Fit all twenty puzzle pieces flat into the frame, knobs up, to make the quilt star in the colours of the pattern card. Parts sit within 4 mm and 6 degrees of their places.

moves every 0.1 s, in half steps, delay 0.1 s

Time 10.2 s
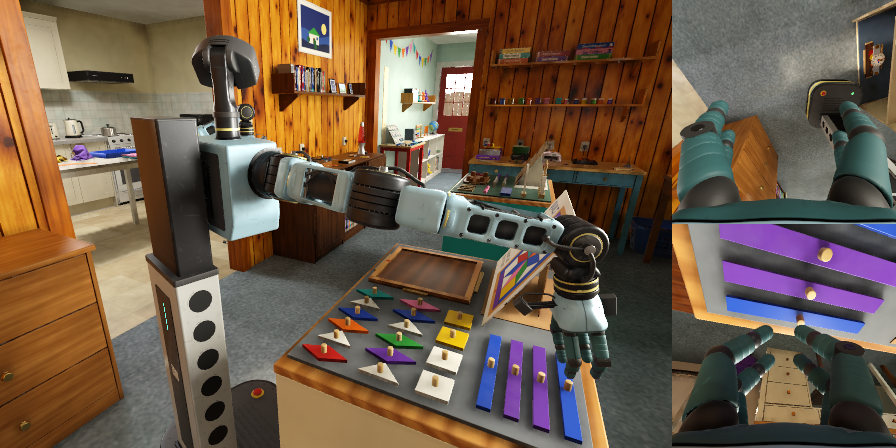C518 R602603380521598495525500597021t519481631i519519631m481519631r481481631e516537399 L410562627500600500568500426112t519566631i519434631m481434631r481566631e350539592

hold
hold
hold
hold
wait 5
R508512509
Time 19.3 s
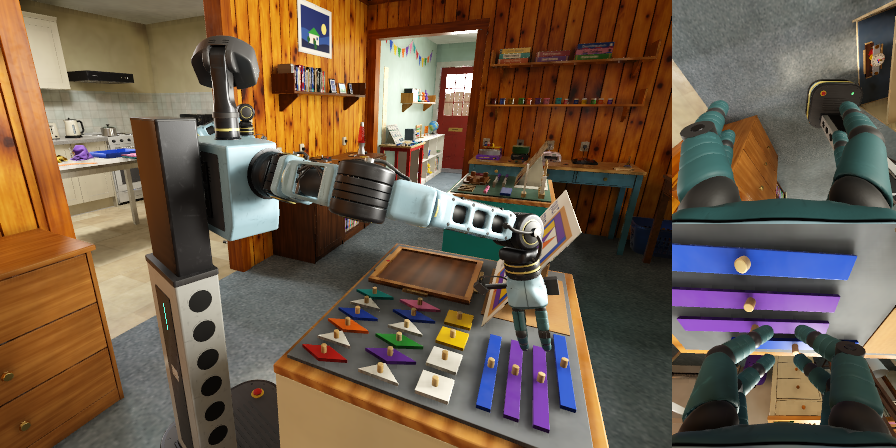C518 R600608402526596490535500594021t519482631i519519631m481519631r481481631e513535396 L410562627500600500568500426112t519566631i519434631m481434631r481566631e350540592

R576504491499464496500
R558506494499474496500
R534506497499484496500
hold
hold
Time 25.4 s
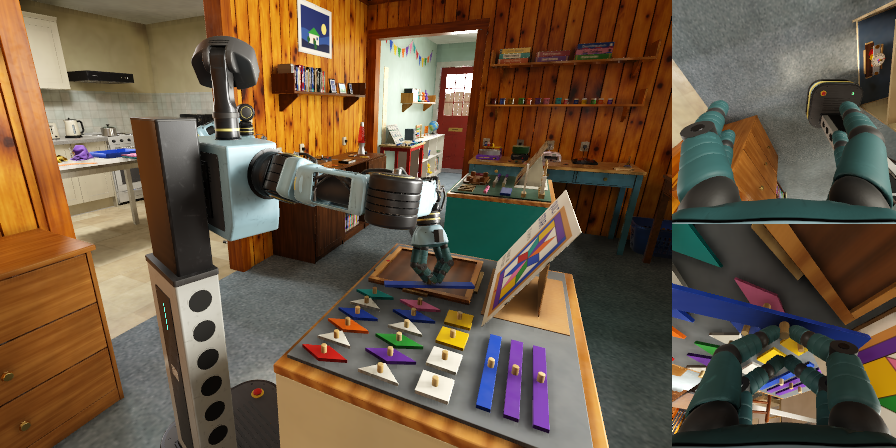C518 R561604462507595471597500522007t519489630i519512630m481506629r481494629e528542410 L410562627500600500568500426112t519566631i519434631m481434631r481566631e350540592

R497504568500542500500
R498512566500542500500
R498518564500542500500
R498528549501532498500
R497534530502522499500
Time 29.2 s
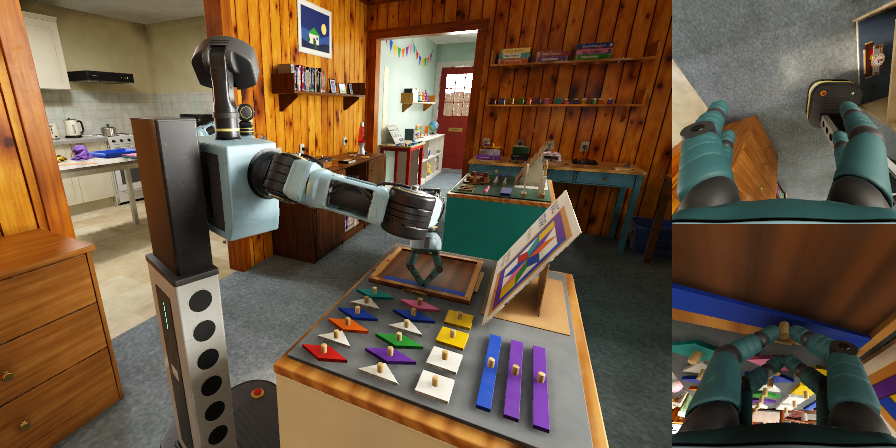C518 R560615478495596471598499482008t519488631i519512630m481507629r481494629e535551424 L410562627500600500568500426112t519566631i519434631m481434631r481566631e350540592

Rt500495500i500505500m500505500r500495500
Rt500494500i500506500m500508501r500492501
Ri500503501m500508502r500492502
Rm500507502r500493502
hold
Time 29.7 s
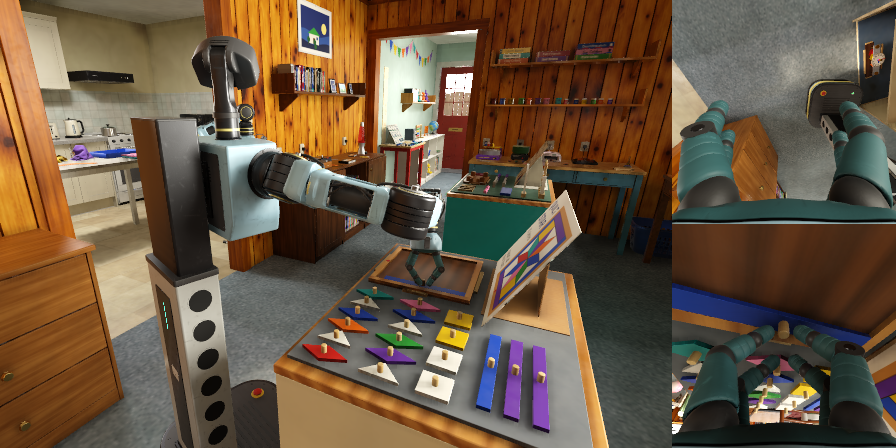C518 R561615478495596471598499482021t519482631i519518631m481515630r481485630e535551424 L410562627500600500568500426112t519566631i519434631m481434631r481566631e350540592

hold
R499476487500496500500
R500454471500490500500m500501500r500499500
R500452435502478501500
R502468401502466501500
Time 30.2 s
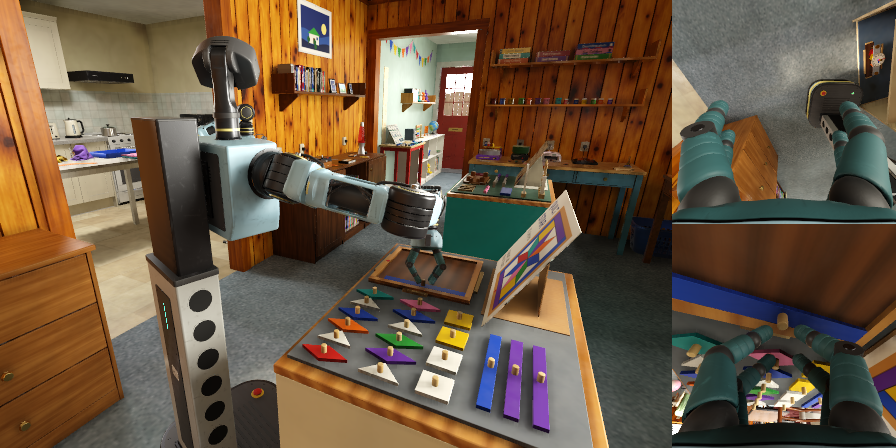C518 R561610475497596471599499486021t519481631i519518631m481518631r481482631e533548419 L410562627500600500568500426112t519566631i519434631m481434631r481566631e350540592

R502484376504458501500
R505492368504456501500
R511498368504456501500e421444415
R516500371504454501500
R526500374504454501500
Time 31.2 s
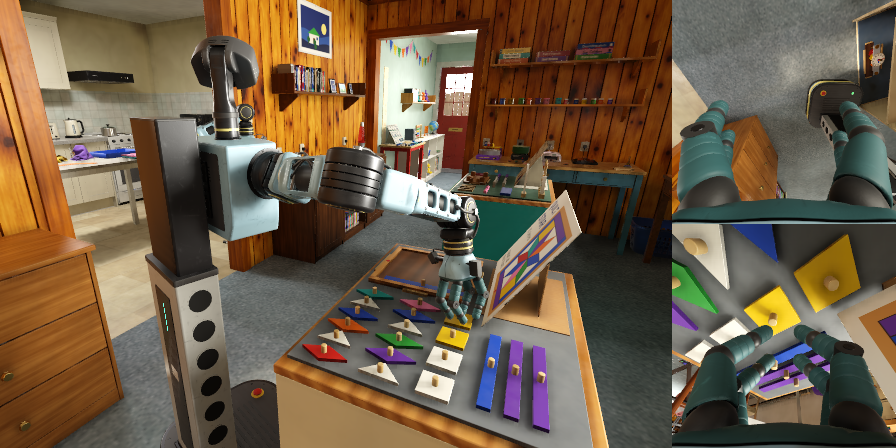C518 R571608420512598482585500553021t519481631i519518631m481518631r481482631e504528392 L410562627500600500568500426112t519566631i519434631m481434631r481566631e350540592

R580500396502454501500e512516503
R584500403501454502500e530524513
R583500414501458502500e540528520
R576502424501462502500
R561506441500468500500
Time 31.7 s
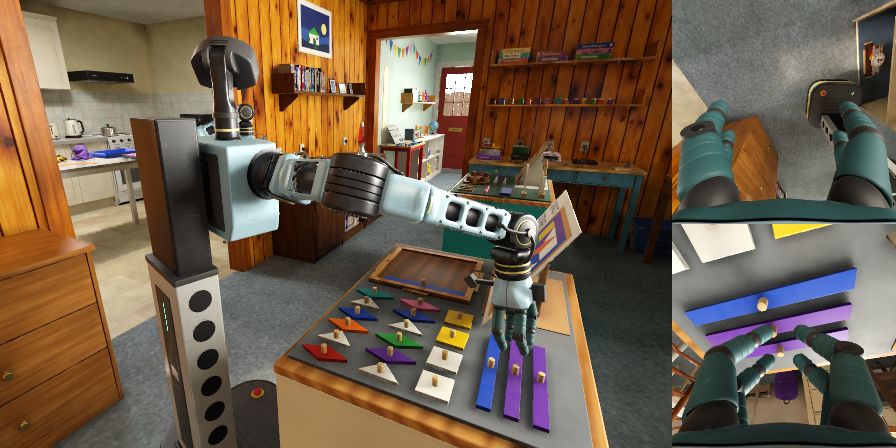C518 R590608397514598489561500579021t519481631i519518631m481518631r481482631e510533395 L410562626500600500568500426112t519566631i519434631m481434631r481566631e350540592

R544510454500476500500
R524508474498486499500
hold
hold
hold
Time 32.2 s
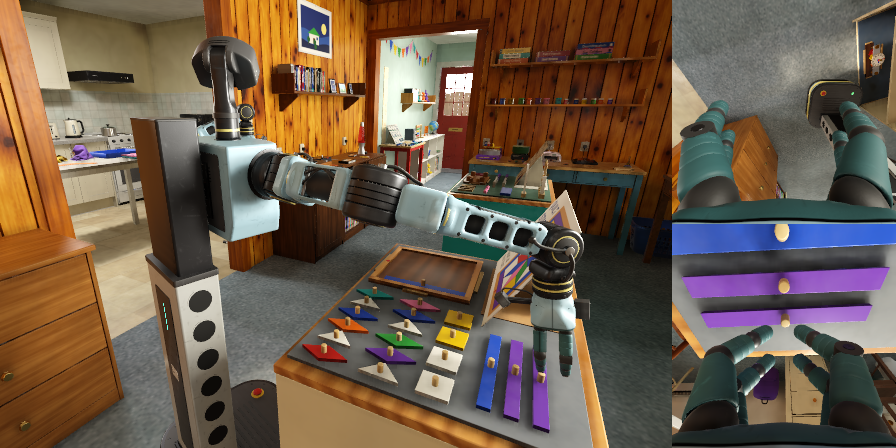C518 R597610389515599492549500587021t519481631i519518631m481518631r481482631e515536398 L410562626500600500568500426112t519566631i519434631m481434631r481566631e350540592

hold
hold
hold
hold
R498498501
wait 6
R502516499
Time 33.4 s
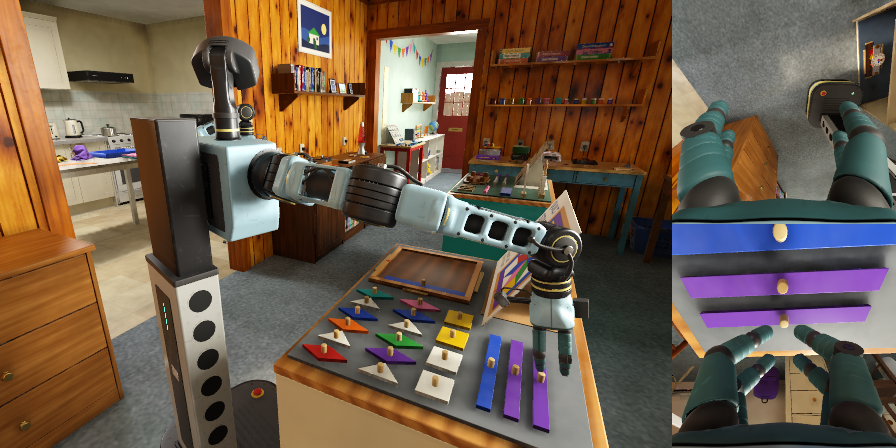C518 R597610389515598491550500587021t519481631i519518631m481518631r481482631e515536398 L410562627500600500568500426112t519566631i519434631m481434631r481566631e350540592

R505534497t500504500i500494499m500495500r500505500
R506542495
R505536497t500504500i500494500
R501520496501500498500t500504500m500496500r500504500
Rt500504500m500497500r500503500
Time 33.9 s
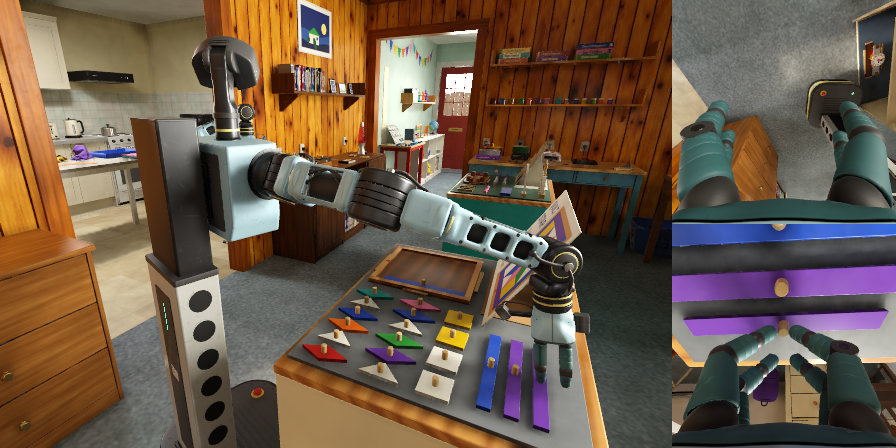C518 R599617389515599491549500587011t519486631i519512631m481513631r481487631e518538400 L410562627500600500568500426112t519566631i519434631m481434631r481566631e350540592

Rt500501500i500497499m500497499r500503499
R498500499t500503498i500491496m500493497r500507497
Rt500506497i500486494m500489495r500511495
Rt500507497
Rt500508497m500493497r500507497
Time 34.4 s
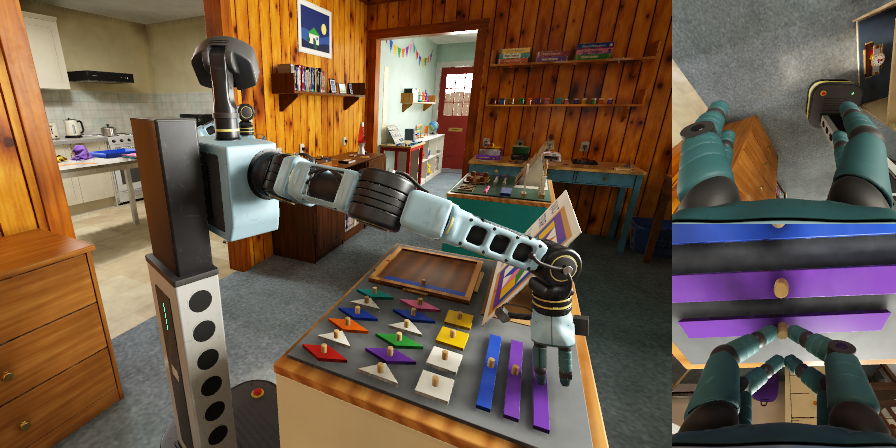C518 R599618389515598491549500587007t519487630i519510630m481506628r481494628e518538400 L410562627500600500568500426112t519566631i519434631m481434631r481566631e350540592

R498496499
R496476499
R489454501
R462438508
R431436516
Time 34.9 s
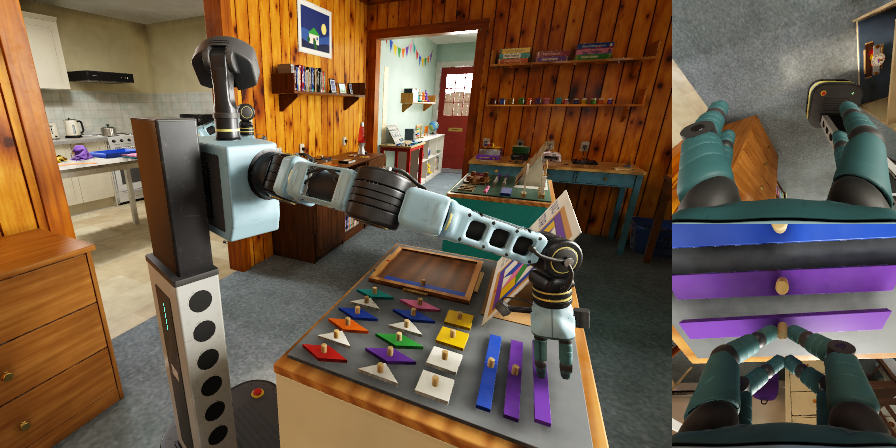C518 R597611389516598491550500587007t519487630i519510630m481506628r481494628e514536397 L410562626500600500568500426112t519566631i519434631m481434631r481566631e350540592

R404450524e413458448
R388470534
R388488551
R397498568
R422500590
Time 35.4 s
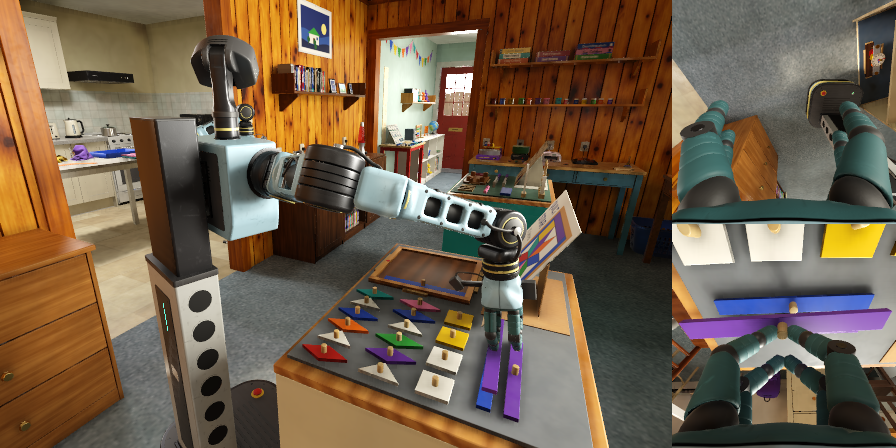C518 R574604399517598491550500587007t519487630i519510630m481506628r481494628e494526388 L410562626500600500568500426112t519566631i519434631m481434631r481566631e350539592

R448500608
R480500619
R508500623
R529502623
R540502620
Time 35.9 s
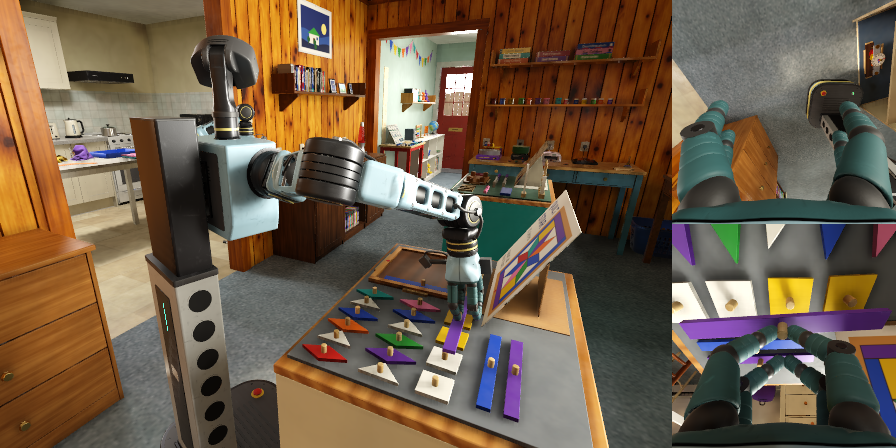C518 R571604425516598491550500587007t519487630i519510630m481506628r481494628e501526391 L410562627500600500568500426112t519566631i519434631m481434631r481566631e350539592

R545500617
R545498617
R545498617
R545498617
R546498615
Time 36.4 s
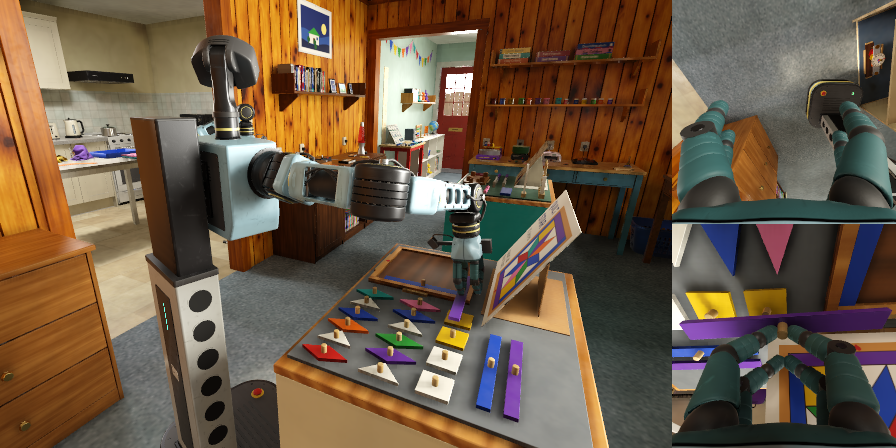C518 R582605452515599491550500587007t519487630i519510630m481506628r481494628e521537403 L410562627500600500568500426112t519566631i519434631m481434631r481566631e350539592

R546498615501502498500
R546498615
R545498617
R544500615e549528610
R545504613
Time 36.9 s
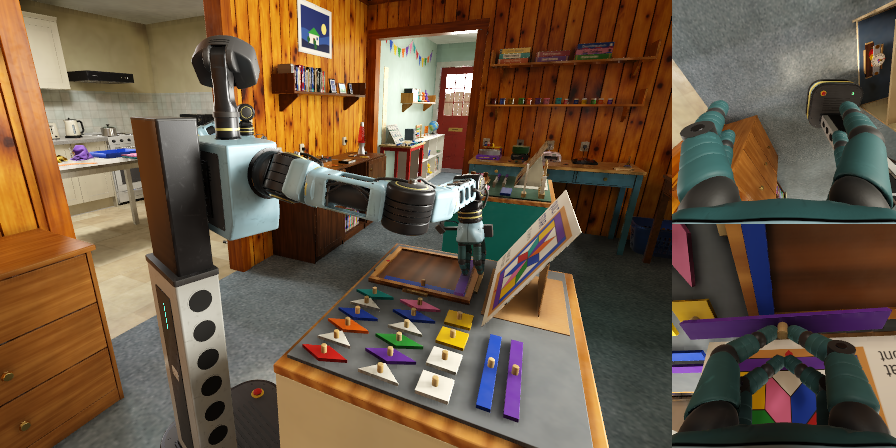C518 R594605479514599491551501586007t519487630i519510630m481506628r481494628e536548425 L410562627500600500568500426112t519566631i519434631m481434631r481566631e350540592

R542508601
R535516587
R525528559
R513534533
R507526512
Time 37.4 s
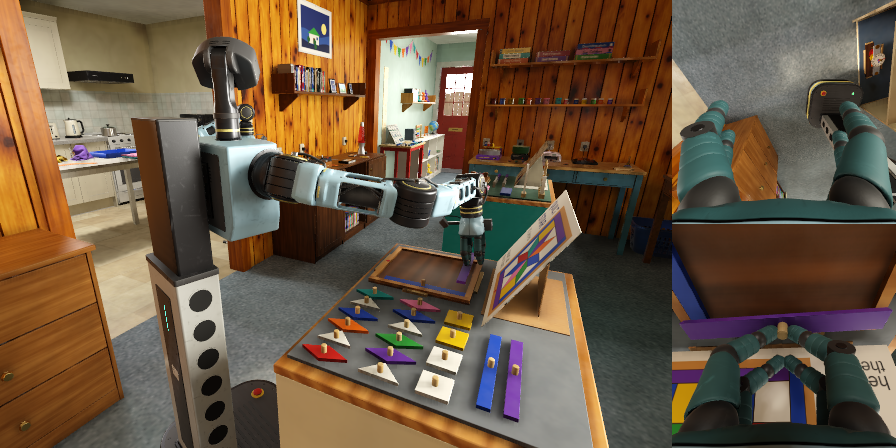C518 R601610497514599491551501586007t519487630i519510630m481506628r481494628e541552446 L410562627500600500568500426112t519566631i519434631m481434631r481566631e350540592

hold
hold
R499500498
hold
hold
hold
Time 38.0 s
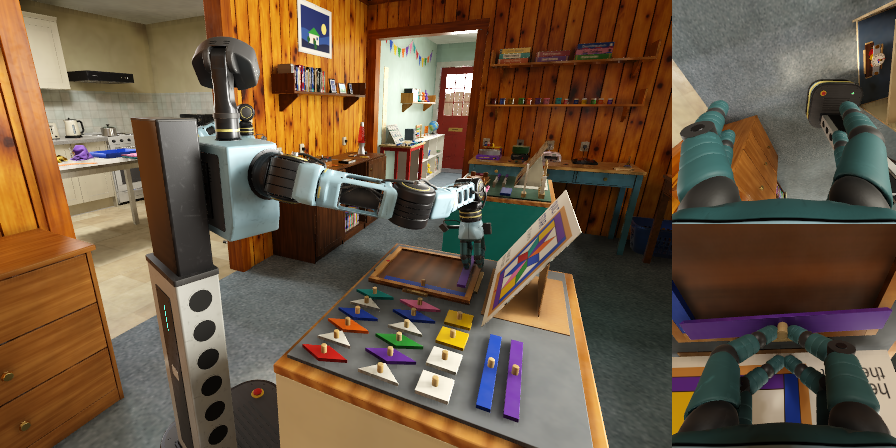C518 R602611497515598491550500586007t519487630i519510630m481506628r481494628e541552446 L410562627500600500568500426112t519566631i519434631m481434631r481566631e350540592

hold
hold
hold
hold
R499498498
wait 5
R501504496506502500500
R504510495509506498500
R504514495
R501514496504502499500
R499510496
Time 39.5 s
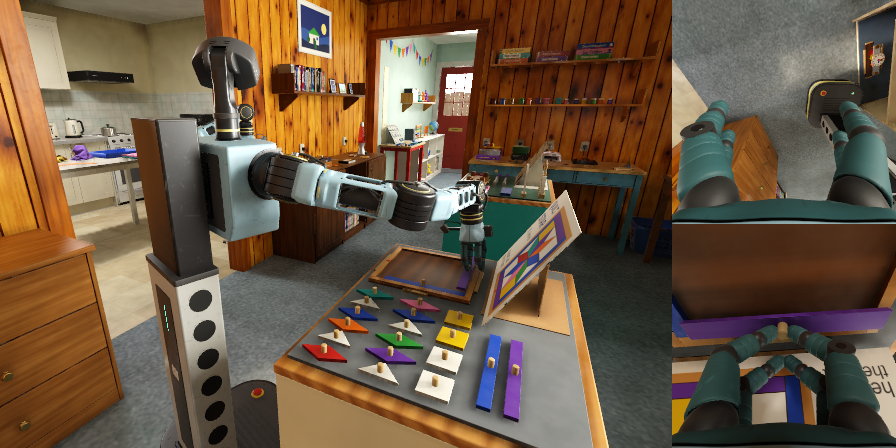C518 R602613497516599495553496585007t519487630i519510630m481506628r481494628e540553445 L410562627500600500568500426112t519566631i519434631m481434631r481566631e350540592

R500504494
R502502492
R502500492
R502502494498500501500
R499504498
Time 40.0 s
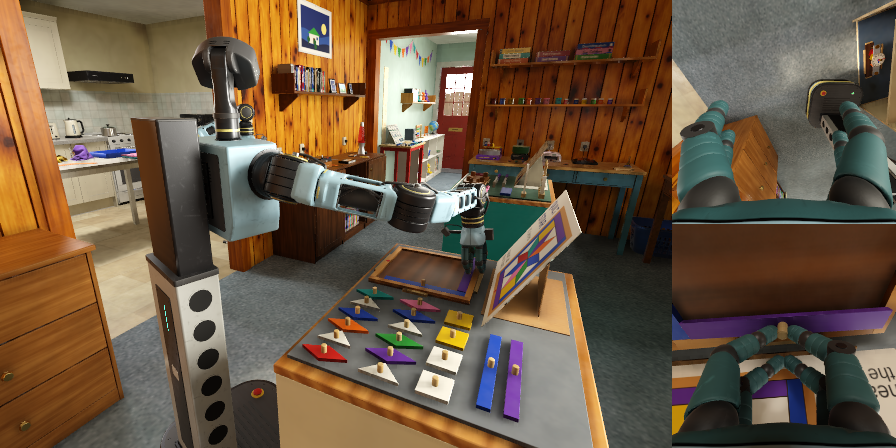C518 R603615496516599495552496585007t519487630i519510630m481506628r481494628e540554444 L410562627500600500568500426112t519566631i519434631m481434631r481566631e350540592

R500504500495500503500
R500504500495500503500
R500504500495500503500
R498504499t500505498i500491496m500495498r500505498
Rt500502499i500497499m500498499r500502499
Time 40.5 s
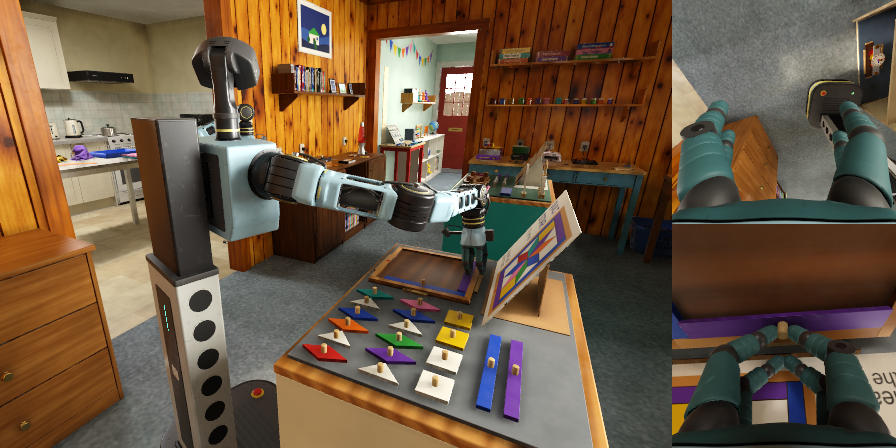C518 R603616496513599492552500585007t519487630i519510631m481506628r481494628e540554447 L410562627500600500568500426112t519566631i519434631m481434631r481566631e350540592

Rt500499500i500501500m500501500r500499500
Rt500497500i500503500m500503500r500497500
Rt500496500i500504500m500504500r500496500
hold
Rt500499500i500505500m500506501r500494501
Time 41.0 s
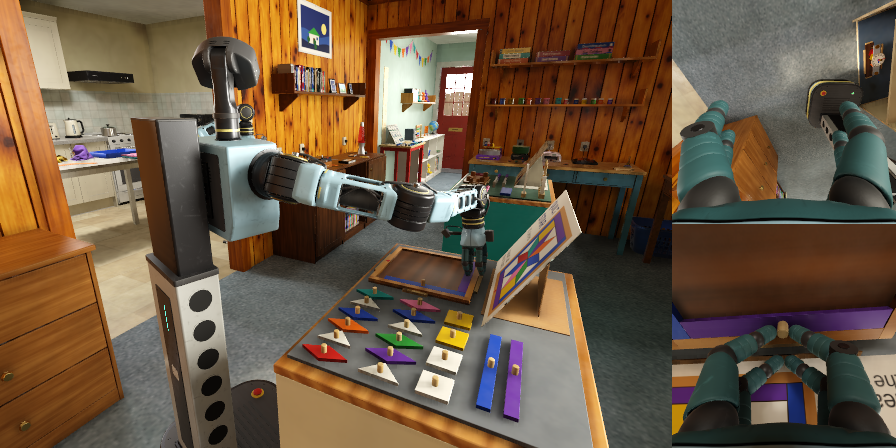C518 R603616496513599491552500585014t519483630i519514631m481509629r481491629e540554447 L410562627500600500568500426112t519566631i519434631m481434631r481566631e350540592

Rt500499501m500506502r500494502
Rm500506502r500494502
Rm500505501r500495501
Rm500503501r500496501
Rm500502501
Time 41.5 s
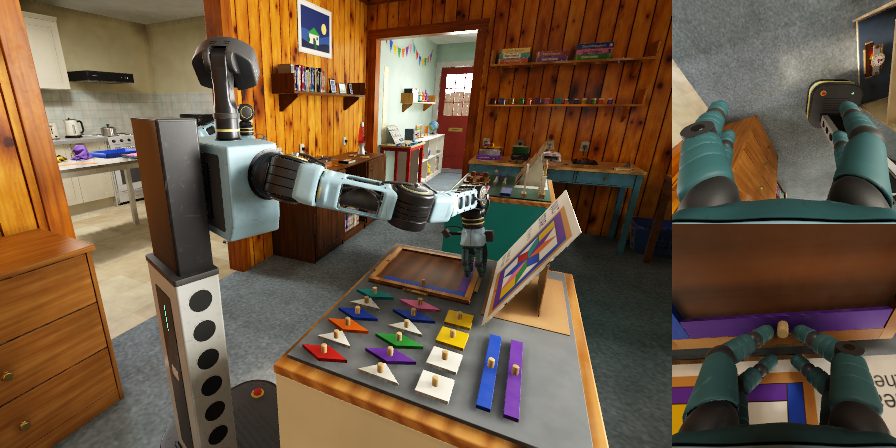C518 R603616496513599491552500585020t519482631i519518631m481517630r481483630e540554447 L410562627500600500568500426112t519566631i519434631m481434631r481566631e350540592

hold
Rm500501500
R499496498
R496476493
R489456480
R472454452
R454466420501500502500
